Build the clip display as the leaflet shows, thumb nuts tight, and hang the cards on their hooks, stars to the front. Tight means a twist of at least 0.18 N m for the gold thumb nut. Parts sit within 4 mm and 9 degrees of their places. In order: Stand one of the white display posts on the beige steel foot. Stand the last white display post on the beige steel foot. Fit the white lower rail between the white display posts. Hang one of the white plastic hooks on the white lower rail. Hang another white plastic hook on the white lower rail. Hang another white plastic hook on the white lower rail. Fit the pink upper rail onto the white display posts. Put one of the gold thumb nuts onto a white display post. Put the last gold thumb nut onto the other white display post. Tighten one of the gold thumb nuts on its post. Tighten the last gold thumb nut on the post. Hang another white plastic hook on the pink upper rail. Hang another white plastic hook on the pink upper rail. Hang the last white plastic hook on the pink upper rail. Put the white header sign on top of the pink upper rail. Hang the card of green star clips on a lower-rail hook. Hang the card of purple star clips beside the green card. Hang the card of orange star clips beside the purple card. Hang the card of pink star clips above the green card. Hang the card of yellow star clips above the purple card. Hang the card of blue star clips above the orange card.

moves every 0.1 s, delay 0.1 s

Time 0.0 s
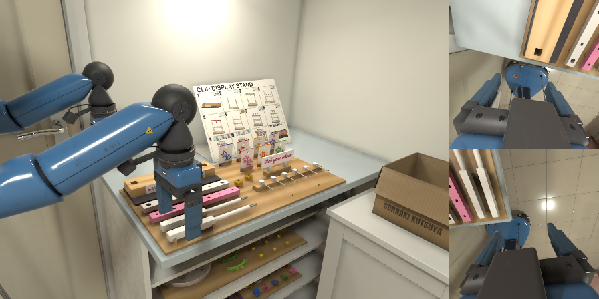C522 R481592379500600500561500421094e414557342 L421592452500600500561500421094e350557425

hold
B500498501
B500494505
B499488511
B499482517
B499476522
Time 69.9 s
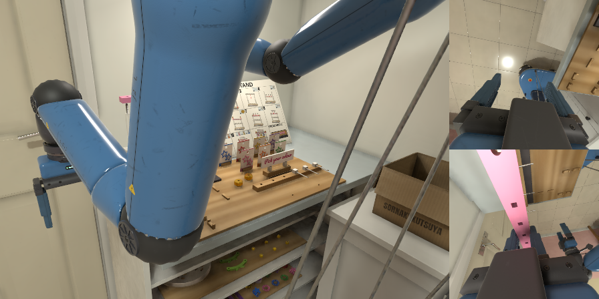C522 R460548469466591475557499418026e535519429 L429592384500600500582500557094e484556330

R498501504
hold
hold
hold
R499503500
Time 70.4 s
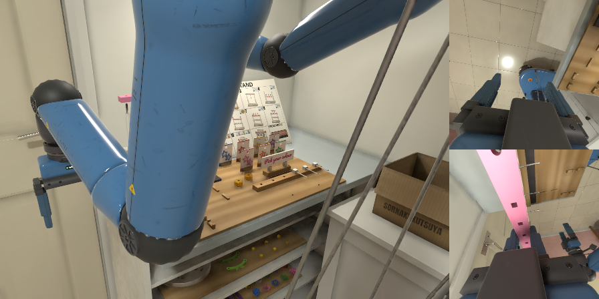C522 R460549471465591476557500418026e534516430 L430592384500600500582500557094e484556330

R499505500
R500506499
R500508499
R500510499
R501512500
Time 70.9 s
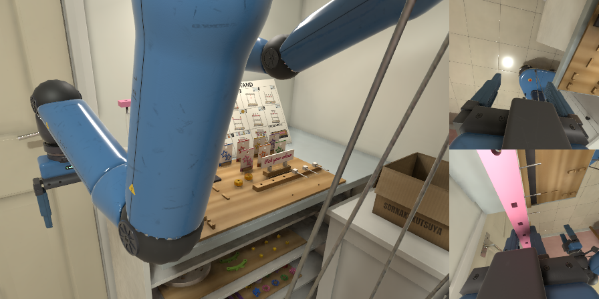C522 R459552471465591476557500418026e535517430 L430592384500600500582500557094e484556330

R501512500
R500510500
R500506500
hold
hold
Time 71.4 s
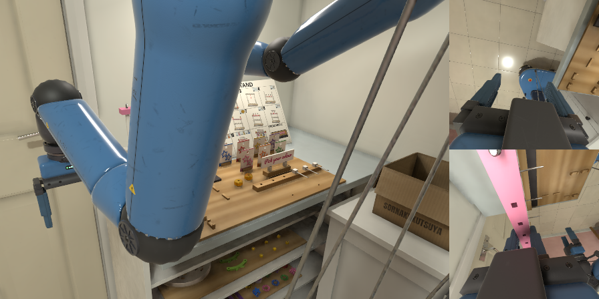C522 R459557471465591476557500418026e535518429 L430592384500600500582500557094e484556330

R500502500500500500515
hold
hold
hold
hold
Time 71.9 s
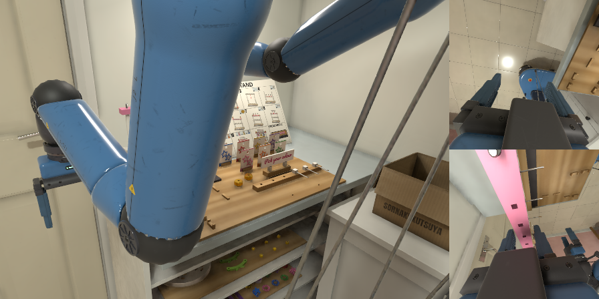C522 R459558471465591476557500418041e535518429 L430592384500600500582500557094e484556330

hold
R500496499
R500491500
R500486500
R501482499
R506482491
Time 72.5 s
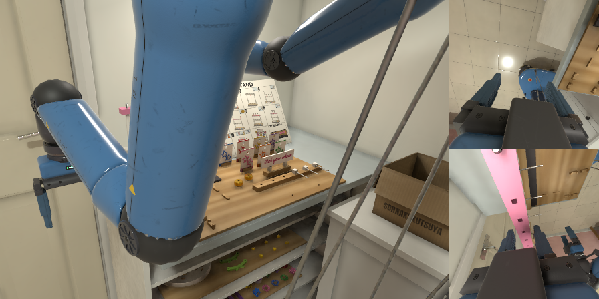C522 R459554471465591476557500418041e535518430 L430592384500600500582500557094e484556330

R515484478
R525495476503498498500
R532509488507495497500
R536523500510492494495
R536534508511490491500
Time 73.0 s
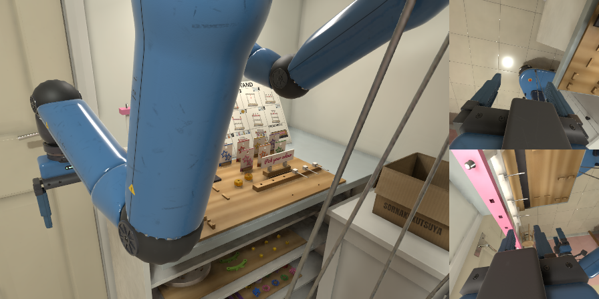C522 R469550464467592480560504420041e540528424 L430592383500600500582500557094e484556330

R535538510510489490500
R535540511510489489500
R534539511512489489500
R534539510512489490500
R535539510512488491500
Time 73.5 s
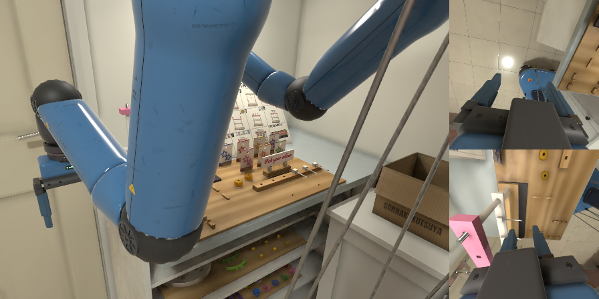C522 R488570470487599496576507435036e548538417 L429592384500600500582500557094e484556330

R536539511513488490500
R535538512513489490500
R534538512513489491500
R534539511512489491500
R534538511512489491500
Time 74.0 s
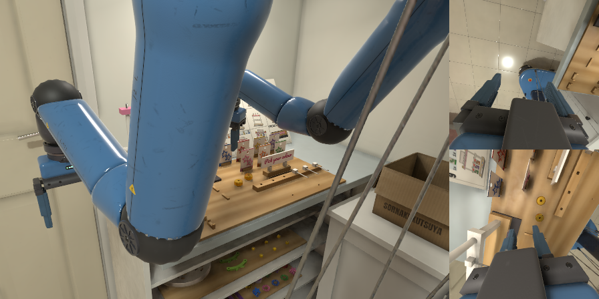C522 R507592476502598518589506455036e559548408 L430592384500600500582500557094e484556330

R531534510512490492500
R526529509510491493500
R519522507508493494500
R512514504505496496500
R506507502503498499500
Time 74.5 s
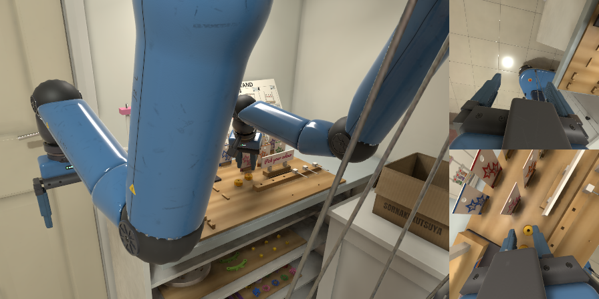C522 R522609482511592538596500472036e568554399 L430592384500600500582500557094e484556330

hold
R501500500
hold
hold
R500504500
R500508500
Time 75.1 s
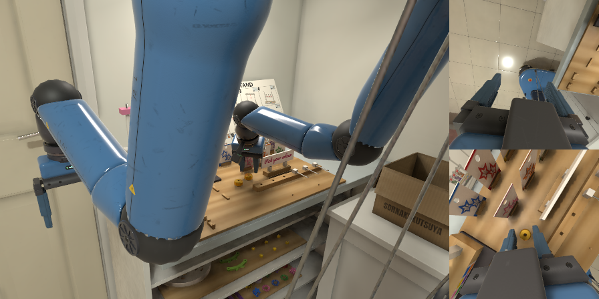C522 R524611483511591541597500474036e570554398 L430592384500600500582500557094e484556330

R500512500
R500514501500500500464
R500511500
R500506500
R500503500
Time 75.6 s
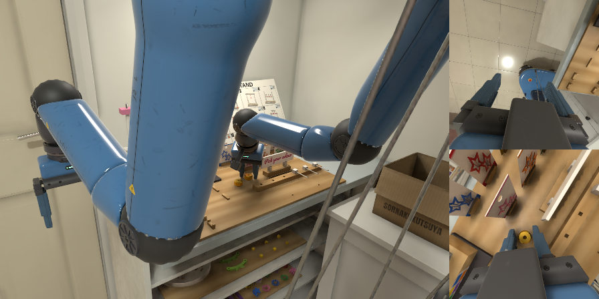C522 R524617483511591541597500474036e569554399 L430592384500600500582500557094e484556330

hold
hold
hold
hold
R500493500
R499485499
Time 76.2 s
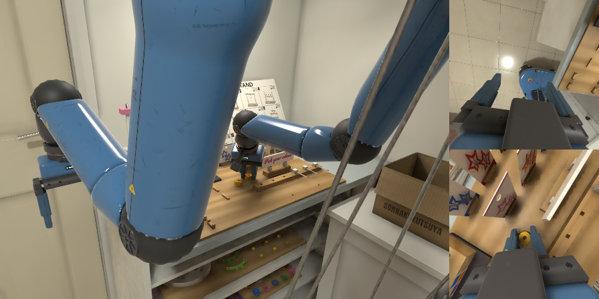C522 R524618483511591541597500474026e569554399 L430592384500600500582500557094e484556330

R494475497
R488468493
R477465488500499500500
R468466484500498500500
R464466483500498500500
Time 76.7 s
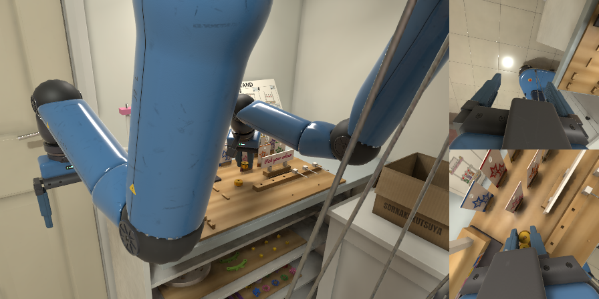C522 R518604480510591541597500475026e568554398 L430592384500600500582500557094e484556330

R463466482500498499500
R463465482500498500500
R464466482500498500500
R464467483499497500500
R462467484
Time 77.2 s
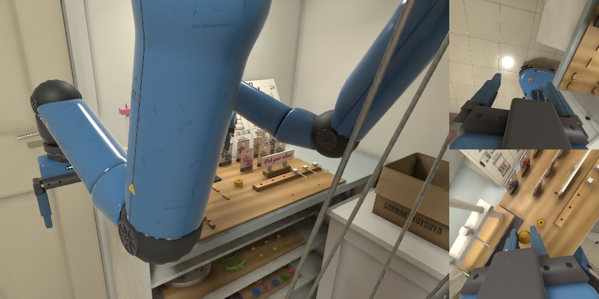C522 R499585469509590542598500479026e557550399 L430592384500600500582500557094e484556330

R461468485500498500500
R460469485500498500500
R459470486500498500500
R458470487500497500500
R458471487
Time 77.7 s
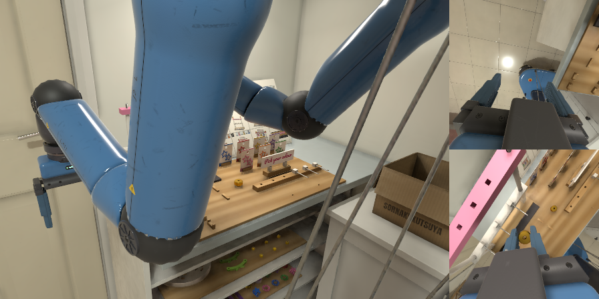C522 R477568460508591542598500483026e540541401 L430592384500600500582500557094e484556330

R459471486500498501500
R459470486500497501500
R458470488500497500500
R457474493500497500500
R458480499
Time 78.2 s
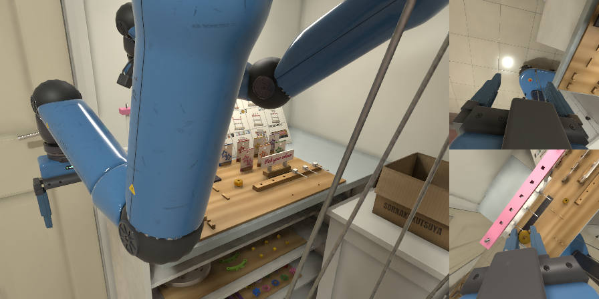C522 R454552453506591542599500487026e522524401 L430592384500600500582500557094e484556330

R465490508500498501500
R473499515
R484503514499498501500
R492502510
hold
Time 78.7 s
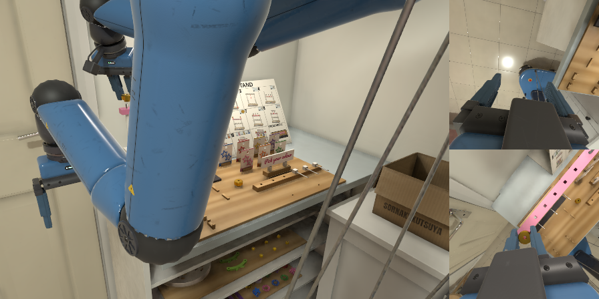C522 R437547456505591542600499491026e509502404 L429592384500600500582500557094e484556330

R500500502
hold
R500500500
hold
R501502500
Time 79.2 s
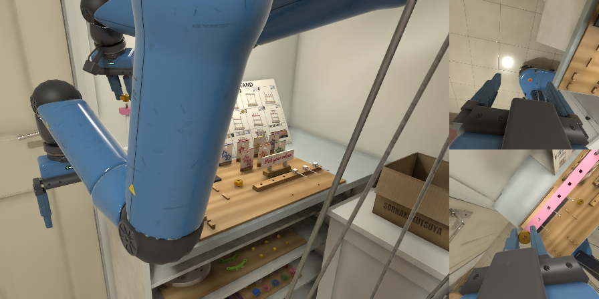C522 R436548457504591542600500491026e509500405 L430592383500600500582500557094e484556330

R501504500501500500500
R501506499
R500506499
R500506500
R500505500
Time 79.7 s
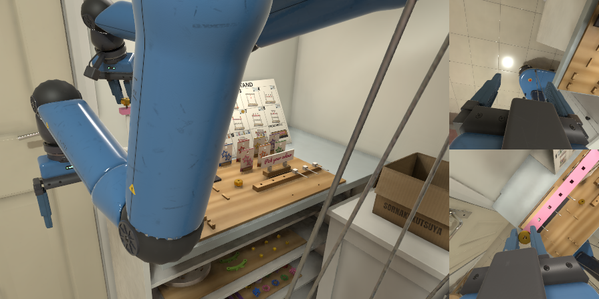C522 R436550457504591542600500491026e509502405 L430592384500600500582500557094e484556330

R501504500
hold
hold
R500502500
R500502500499500500510
hold
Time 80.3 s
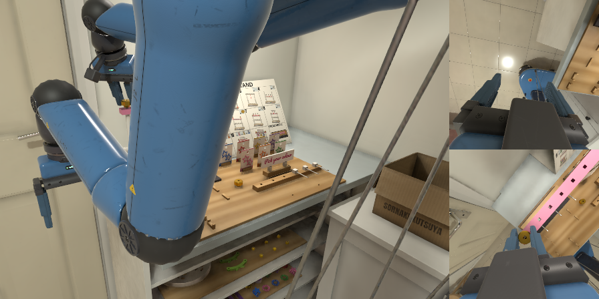C522 R437551457504591542600500491026e509502405 L430592383500600500582500557094e484556330

R500502500500500500500
hold
hold
hold
R500498500
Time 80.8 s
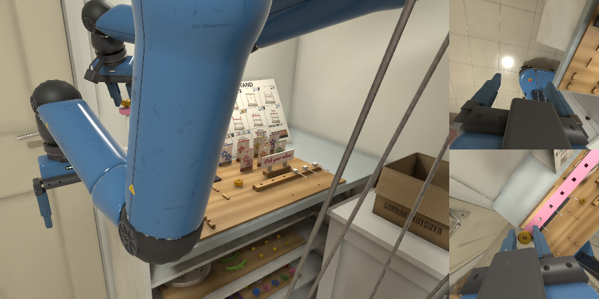C522 R436552457504591542600500491036e509502405 L429592384500600500582500557094e484556330

R501492499
R503486497
R511483490
R520484485
R532499489497496499500
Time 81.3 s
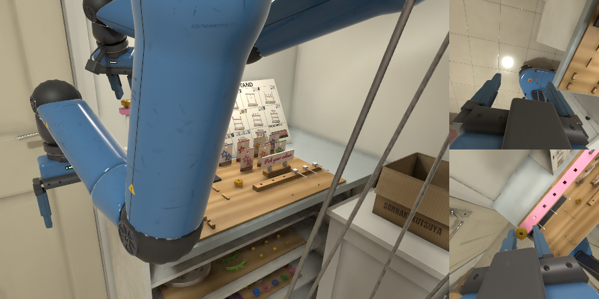C522 R440546454503591542600500492036e511506404 L429592384500600500582500557094e484556330

R541516497494491498500
R543529505493490498500
R541534509494490498500
R539537510494490498500
R537538509493490498500
